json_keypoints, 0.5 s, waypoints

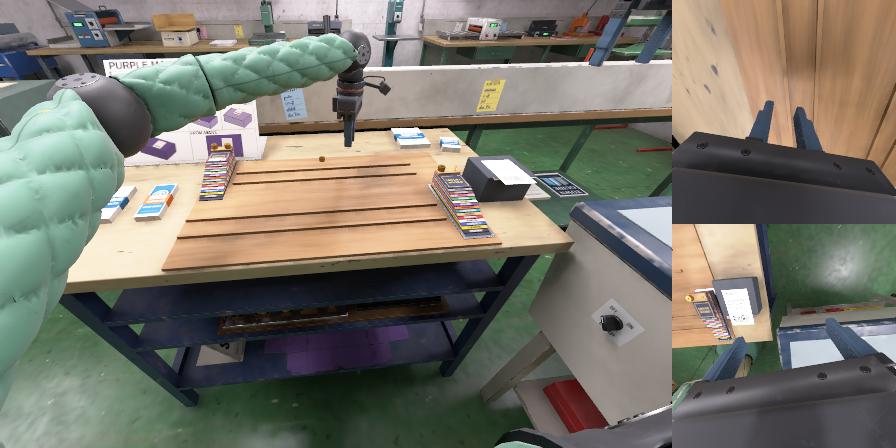R 599 -719 309, 0 0 -100, 0 -100 0, 110. L 834 -234 96, 0 0 -100, -89 45 0, 30. Camera 143 -28 400, 74 -18 -65, -24 -97 0
{"right": {"points": [598.7, -718.8, 428.6, 598.6, -653.5, 308.8, 598.6, -783.5, 308.5]}, "left": {"points": [834.4, -234.2, 215.6, 811.7, -223.2, 95.7, 856.0, -245.5, 95.5]}}

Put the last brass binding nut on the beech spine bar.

{"right": {"points": [599.0, -718.6, 428.5, 598.8, -653.3, 308.7, 598.7, -783.3, 308.3]}, "left": {"points": [888.1, -171.9, 199.8, 864.0, -178.2, 79.8, 912.1, -166.1, 79.8]}}
